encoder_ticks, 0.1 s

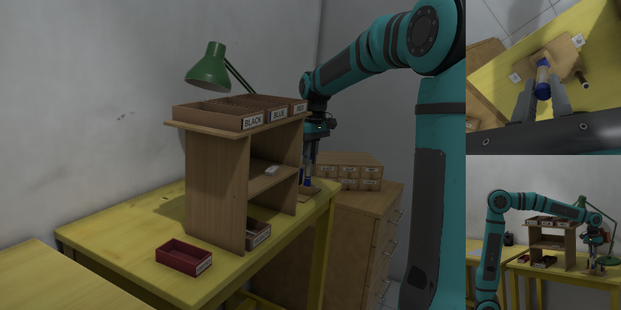R joints 0 6 103 0 71 -28, 700 1 114, 0 -1 -100, -48 88 0, 18. Camera -338 393 451, 95 -14 -29, -14 -99 4
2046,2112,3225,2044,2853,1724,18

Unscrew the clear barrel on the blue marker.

2047,2112,3224,2051,2854,1291,12
